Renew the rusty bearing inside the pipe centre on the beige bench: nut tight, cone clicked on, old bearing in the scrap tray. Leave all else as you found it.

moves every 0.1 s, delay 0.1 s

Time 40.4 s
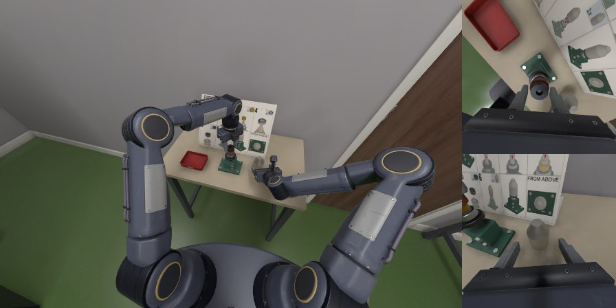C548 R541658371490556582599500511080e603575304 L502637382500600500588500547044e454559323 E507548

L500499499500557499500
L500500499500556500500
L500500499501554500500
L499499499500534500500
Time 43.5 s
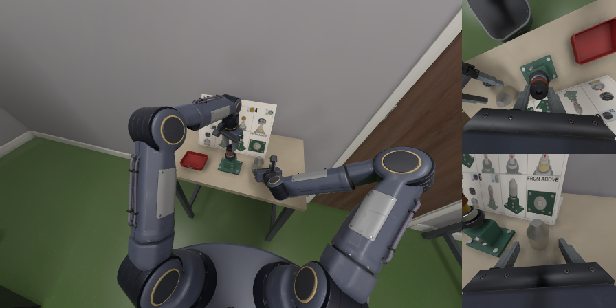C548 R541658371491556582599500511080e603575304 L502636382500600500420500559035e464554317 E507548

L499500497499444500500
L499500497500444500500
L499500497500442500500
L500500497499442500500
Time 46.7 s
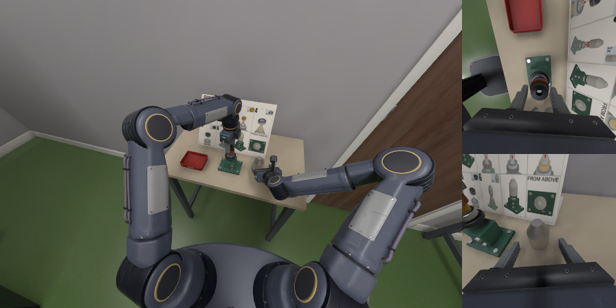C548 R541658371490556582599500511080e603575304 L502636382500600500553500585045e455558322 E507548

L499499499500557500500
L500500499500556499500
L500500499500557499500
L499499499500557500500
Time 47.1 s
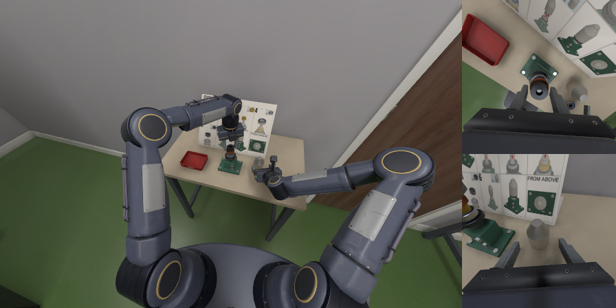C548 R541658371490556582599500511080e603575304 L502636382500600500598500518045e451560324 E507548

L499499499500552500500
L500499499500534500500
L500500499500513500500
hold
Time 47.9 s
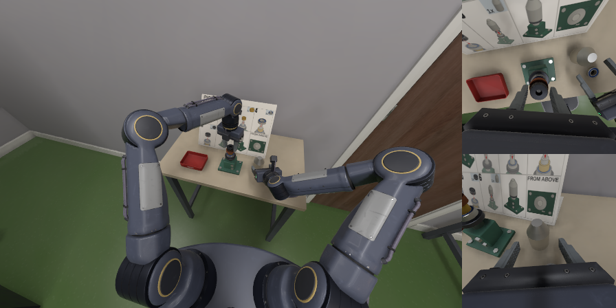C548 R541658371491556582599500511080e603575304 L502636382500600500586500449042e449563326 E507548

hold
hold
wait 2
L500499499500477500500
L500499499500454500500
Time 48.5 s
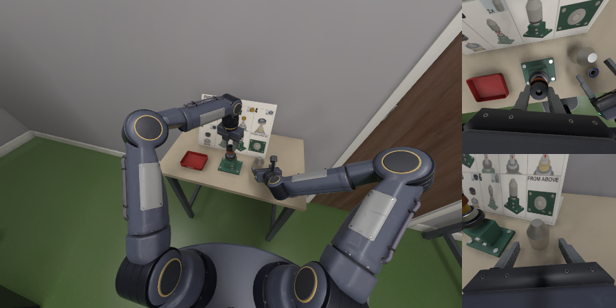C548 R541658371491556582599500511080e603575304 L502636382500600500587500451034e449563326 E507548

L500499499501443500500
L499499499501443500500
L499499499500442500500
L499499499500443500500
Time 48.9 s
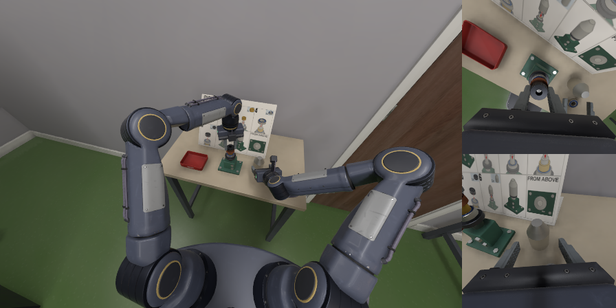C548 R541658371491556582599500511080e603575304 L502636382500600500595500530034e452560324 E507548

L499499499500443500500
L499499499500444500500
L499499499500442500500
L499499498500442500500
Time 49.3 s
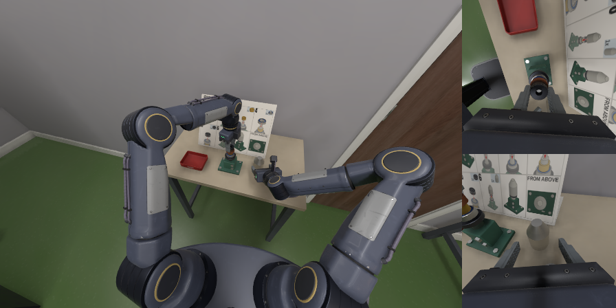C548 R541658371491556582599500511080e603575304 L502636382500600500542500591034e456557321 E507548

L499499498500442500500
L499499498500443500500
L499499498500443500500
L499499498500443500500
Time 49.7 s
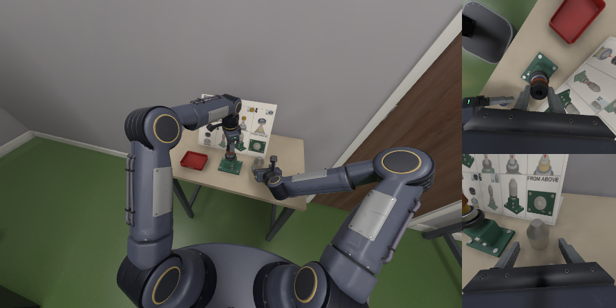C548 R541658371491556582599500511080e603575304 L502636382500600500460500592034e460555319 E507548

L499499498499443500500
L499499498499442500500
L499499498500443500500
L499499498500443500500
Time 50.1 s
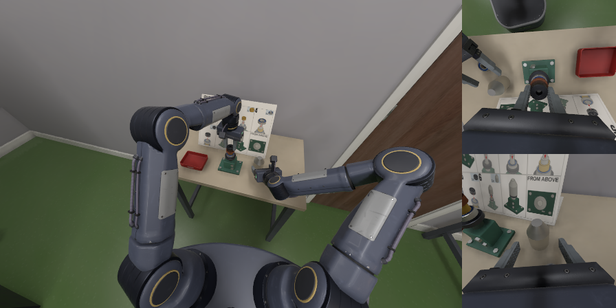C548 R541658371491556582599500511080e603575304 L502636382500600500405500531034e465553316 E507548

L499499498499444500500
L499499498499442500500
L499499498500443500500
L499499498500444500500
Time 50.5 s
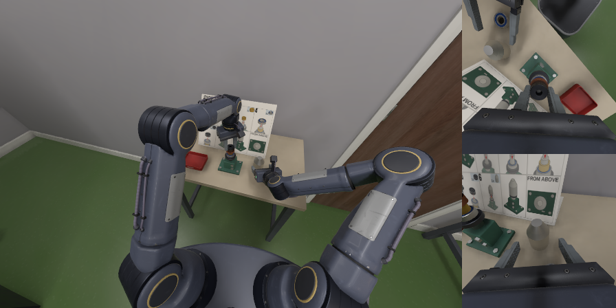C548 R541658371491556582599500511080e603575304 L502636382500600500413500451034e471552314 E507548

L499499498500443500500
L500499498500447500510
L500499498500466500500
L500499498500488500500
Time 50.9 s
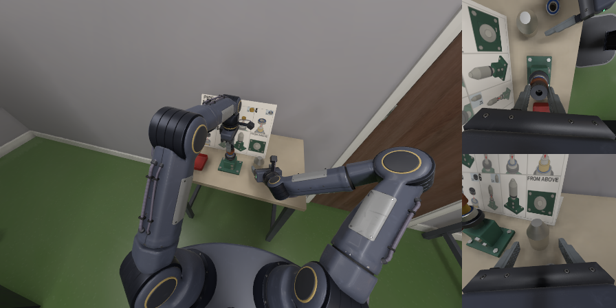C548 R541658371491556582599500511080e603575304 L502636382500600500473500404034e477552312 E507548

hold
L499500499
hold
L499500499500504500500
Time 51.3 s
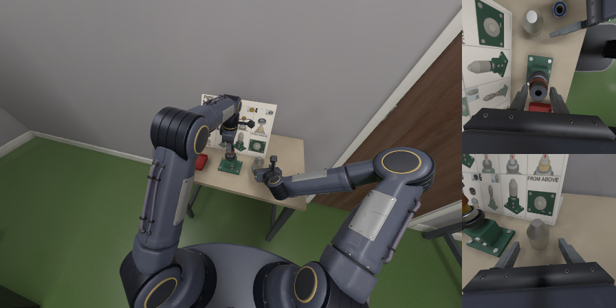C548 R541658371491556583599500511080e603575304 L502636382500600500477500403044e478552311 E507548

L500499499500523500500
L499499499500544500500
L499499499500555500500
L499500499500558500500
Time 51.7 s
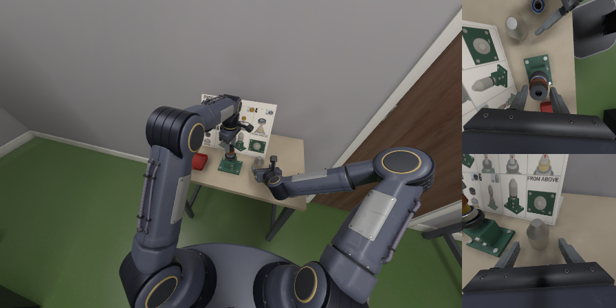C548 R541658371490556582599500511080e603575304 L502636382500600500439500421044e475552312 E507548

L500499499500557500500
L500499499500556500500
L499499499500557500500
L499500499500556500500
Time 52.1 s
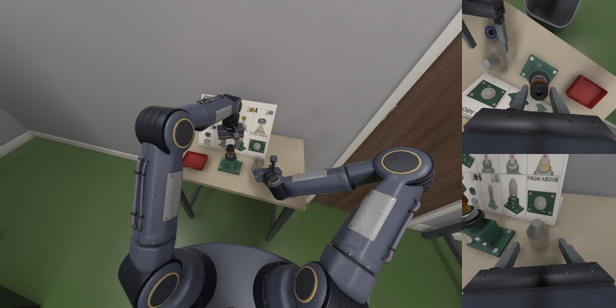C548 R541658371490556582599500511080e603575304 L502636382500600500400500493044e469552315 E507548

L499499499500557500500
L500499499500557500500
L499499499500557500500
L499499499500556500500
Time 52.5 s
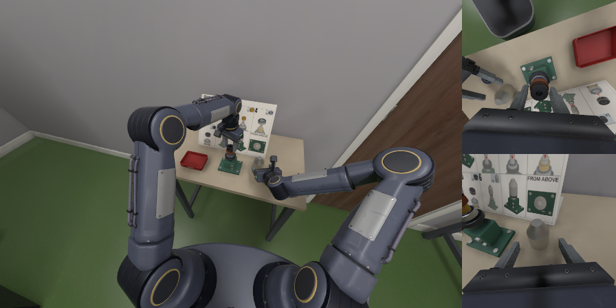C548 R541658371490556582599500511080e603575304 L502636382500600500428500569044e463554317 E507548

L499499499500557500500
L500500499500557500500
L500500499500558500500
L500499499500558500500
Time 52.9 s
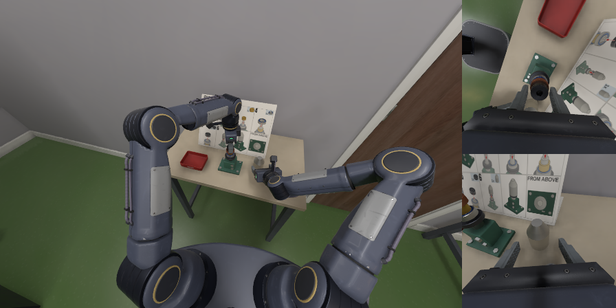C548 R541658371490556582599500511080e603575304 L502636382500600500503500600044e459556320 E507548

L499499499500557500500
L499500499500556500500
L500500499500558500500
L500500499500558500500
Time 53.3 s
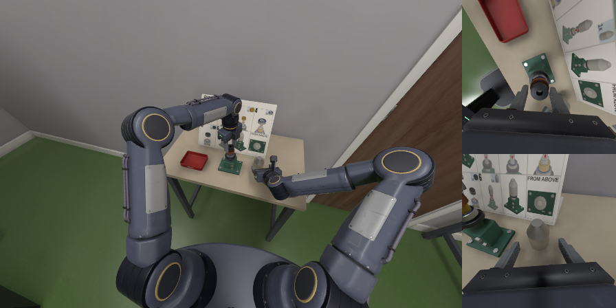C548 R541658371490556582599500511080e603575304 L502636382500600500576500565044e454558322 E507548

L500499499500556500500
L499499499500557500500
L499499499500558499500
L500500499500553499500
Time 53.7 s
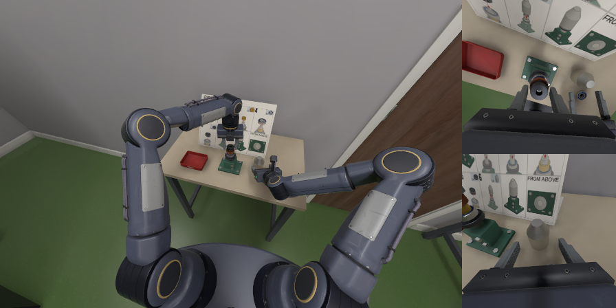C548 R541658371490556582599500511080e603575304 L502636382500600500599500486044e451561325 E507548

L500500499500533500500
L500499499500514500500
hold
L500499499500500500479
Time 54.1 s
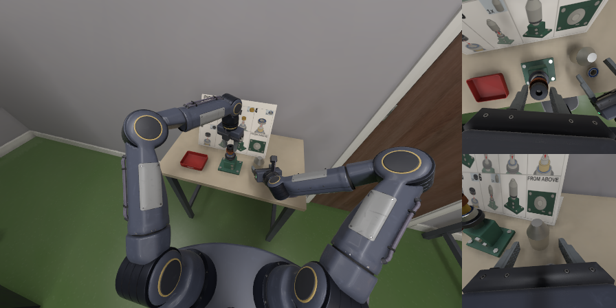C548 R541658371491556582599500511080e603575304 L502636382500600500585500448044e448563326 E507548

hold
hold
hold
hold
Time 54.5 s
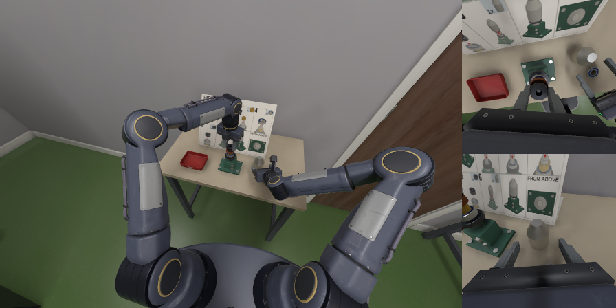C548 R541658371491556582599500511080e603575304 L502636382500600499586500448035e449563326 E507548

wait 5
L500499498
hold
hold
L500499498501478500500
L500499498501457500500
L500499498500449500500
L500499498500447500500
